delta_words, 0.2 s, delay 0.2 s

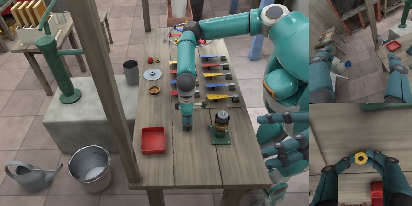R 71 818 674, 2 100 0, -2 0 -100, 24, tips 0 -21 146, 12 19 147, -12 21 147. L 185 389 278, -90 42 9, 27 39 88, 126, tips 0 75 145, 12 -74 147, -12 -74 147. Camera 1657, -6 71 70, 100 9 0

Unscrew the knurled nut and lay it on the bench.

R up 18 near 1 tipnear 1 cw 6 open 8t500495500i500505500m500505500 L right 0
